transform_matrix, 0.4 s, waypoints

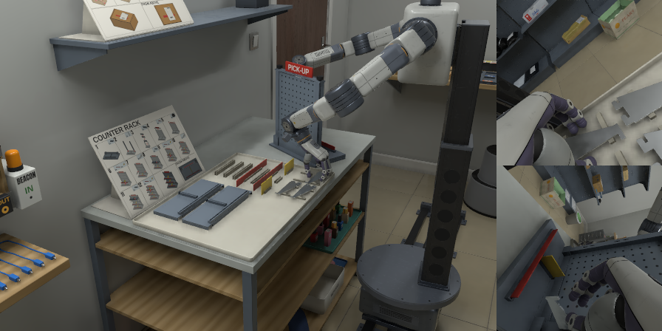R 566 -69 165, 25 51 -82, -80 59 12, 14, tips 15 32 125, 23 61 126, 6 61 125, -10 40 66, -22 39 60. L 365 328 23, 0 0 -100, 99 -12 0, 39, tips 15 -20 124, 24 -74 125, 6 -74 126, -10 -40 66, -21 -39 60. Base. Camera -45 1941 791, 36 -84 -40, -92 -39 -2
right matrix: -0.549 -0.797 0.251 0.566 -0.626 0.591 0.509 -0.069 -0.554 0.122 -0.824 0.165; gripper: 0.014; thumb: 0.015 0.032 0.125; index: 0.023 0.061 0.126; middle: 0.006 0.061 0.125; ring: -0.010 0.040 0.066; little: -0.022 0.039 0.060
left matrix: 0.124 0.992 -0.002 0.365 0.992 -0.124 -0.002 0.328 -0.002 -0.002 -1.000 0.023; gripper: 0.039; thumb: 0.015 -0.020 0.124; index: 0.024 -0.074 0.125; middle: 0.006 -0.074 0.126; ring: -0.010 -0.040 0.066; little: -0.021 -0.039 0.060
base: 0.000 0.000 0.000

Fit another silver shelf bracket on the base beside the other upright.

right thumb: 0.015 0.032 0.124; ring: -0.010 0.041 0.066; little: -0.021 0.039 0.060
left matrix: 0.129 0.992 -0.001 0.365 0.992 -0.129 -0.001 0.328 -0.001 -0.001 -1.000 0.017; middle: 0.007 -0.074 0.125
